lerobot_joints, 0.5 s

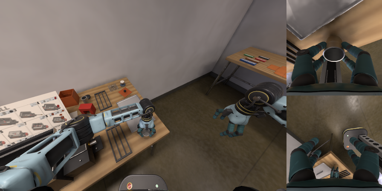R joints -23 76 26 125 -100 99 35, 353 -389 219, 0 0 -100, -99 12 0, 74, tips 19 -45 131, 19 45 131, -19 45 131, -19 -45 131. L joints 52 9 -78 79 -116 91 -22, 387 -21 48, -20 -1 -98, 2 -100 0, 34, tips 19 24 131, 19 -26 131, -19 -25 131, -19 25 131. Torso joints 730. Base. Head 0 47. Camera 133 -2 670, 68 0 -73, 0 -100 0
{"right_j1.pos": -23.5, "right_j2.pos": 75.7, "right_j3.pos": 26.2, "right_j4.pos": 124.7, "right_j5.pos": -99.6, "right_j6.pos": 98.8, "right_j7.pos": 35.0, "right_grip.pos": 67, "right_thumb_x.pos": 18.7, "right_thumb_y.pos": -45.3, "right_thumb_z.pos": 131.2, "right_index_x.pos": 18.6, "right_index_y.pos": 45.3, "right_index_z.pos": 131.0, "right_middle_x.pos": -18.6, "right_middle_y.pos": 44.8, "right_middle_z.pos": 130.8, "right_ring_x.pos": -18.6, "right_ring_y.pos": -44.8, "right_ring_z.pos": 131.2, "left_j1.pos": 52.5, "left_j2.pos": 9.2, "left_j3.pos": -78.3, "left_j4.pos": 79.3, "left_j5.pos": -116.1, "left_j6.pos": 91.4, "left_j7.pos": -22.0, "left_grip.pos": 31, "left_thumb_x.pos": 19.0, "left_thumb_y.pos": 24.4, "left_thumb_z.pos": 130.9, "left_index_x.pos": 18.6, "left_index_y.pos": -26.0, "left_index_z.pos": 131.0, "left_middle_x.pos": -18.6, "left_middle_y.pos": -25.2, "left_middle_z.pos": 131.2, "left_ring_x.pos": -18.6, "left_ring_y.pos": 24.9, "left_ring_z.pos": 130.9, "t1.pos": 730.0, "forward.pos": 0.0, "left.pos": 0.0, "turn_left.pos": 0.0, "pan.pos": 0.0, "tilt.pos": 47.0}

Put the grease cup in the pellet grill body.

{"right_j1.pos": -23.5, "right_j2.pos": 75.7, "right_j3.pos": 26.3, "right_j4.pos": 124.7, "right_j5.pos": -99.6, "right_j6.pos": 98.9, "right_j7.pos": 35.0, "right_grip.pos": 66, "right_thumb_x.pos": 18.7, "right_thumb_y.pos": -45.1, "right_thumb_z.pos": 131.2, "right_index_x.pos": 18.6, "right_index_y.pos": 45.1, "right_index_z.pos": 131.0, "right_middle_x.pos": -18.6, "right_middle_y.pos": 45.1, "right_middle_z.pos": 130.8, "right_ring_x.pos": -18.6, "right_ring_y.pos": -45.0, "right_ring_z.pos": 131.2, "left_j1.pos": 54.9, "left_j2.pos": 10.3, "left_j3.pos": -76.3, "left_j4.pos": 84.1, "left_j5.pos": -113.8, "left_j6.pos": 95.6, "left_j7.pos": -19.4, "left_grip.pos": 17, "left_thumb_x.pos": 18.7, "left_thumb_y.pos": 13.3, "left_thumb_z.pos": 127.3, "left_index_x.pos": 18.6, "left_index_y.pos": -8.8, "left_index_z.pos": 126.1, "left_middle_x.pos": -18.6, "left_middle_y.pos": -7.3, "left_middle_z.pos": 125.2, "left_ring_x.pos": -18.6, "left_ring_y.pos": 9.0, "left_ring_z.pos": 126.2, "t1.pos": 730.1, "forward.pos": 0.0, "left.pos": 0.0, "turn_left.pos": 0.0, "pan.pos": 0.0, "tilt.pos": 47.0}
